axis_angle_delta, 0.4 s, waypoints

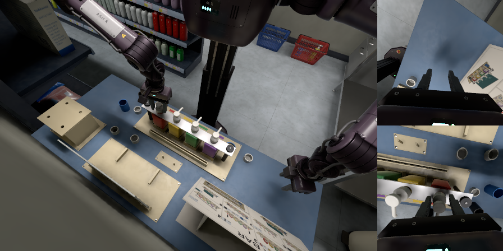R 323 -145 136, 0 0 -100, 11 -99 0, 45. L 404 418 97, 0 -1 -100, 97 26 0, 41. Base. Camera 703 129 719, -51 -18 -84, -39 92 4

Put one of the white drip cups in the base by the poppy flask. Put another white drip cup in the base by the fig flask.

right position: 0.0 0.0 8.9; rotation: 0.36 -0.86 0.37 0.1
left position: 0.0 0.0 0.0
base: 0.0 0.0 0.0
